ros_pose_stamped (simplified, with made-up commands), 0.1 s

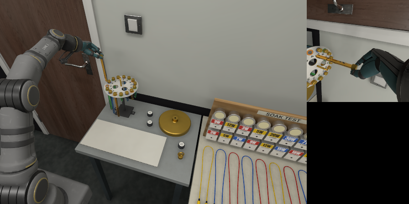R 654 67 383, 27 -71 -66, 94 34 1, 3, tips 13 27 105, 13 51 105, 5 34 54. Base. Camera -36 -402 847, 69 21 -69, 30 -95 1
pose: {position: {x: 0.6541, y: 0.0668, z: 0.3826}, orientation: {x: 0.524, y: 0.743, z: -0.233, w: 0.344}}
gripper: {position: 0.0028}
thumb: {thumb_x: 0.0131, thumb_y: 0.0270, thumb_z: 0.1045}
index: {index_x: 0.0130, index_y: 0.0508, index_z: 0.1054}
middle: {middle_x: 0.0047, middle_y: 0.0340, middle_z: 0.0538}
base: {forward: 0.0000, left: 0.0000, turn_left: 0.000}

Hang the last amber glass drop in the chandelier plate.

pose: {position: {x: 0.6545, y: 0.0685, z: 0.3723}, orientation: {x: 0.517, y: 0.745, z: -0.239, w: 0.346}}
gripper: {position: 0.0000}
thumb: {thumb_x: 0.0140, thumb_y: 0.0404, thumb_z: 0.1004}
index: {index_x: 0.0152, index_y: 0.0371, index_z: 0.1005}
middle: {middle_x: 0.0046, middle_y: 0.0339, middle_z: 0.0538}
